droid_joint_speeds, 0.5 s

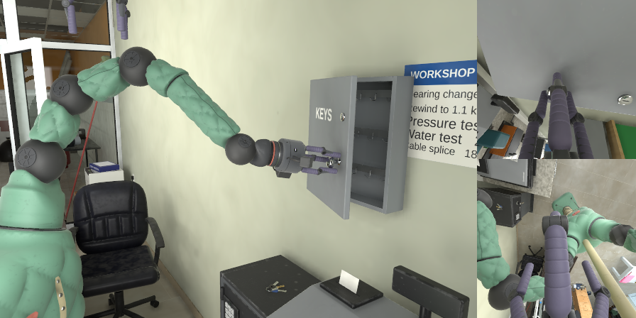R joints -53 18 5 62 -13 111 50, 338 62 776, 0 0 -100, 0 -100 0, 102. L joints 9 16 35 79 29 -45 80, 752 388 493, 88 45 -17, -9 51 86, 34. Torso joints 490. Camera 758 -539 670, -26 95 -18, 96 27 0

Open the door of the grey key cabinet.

[0.01, -0.01, 0.00, 0.00, 0.00, 0.00, -0.01, 0.00, 0.36, -0.61, 0.17, 0.57, -1.36, 0.15, 0.92, 1.00, 0.000]
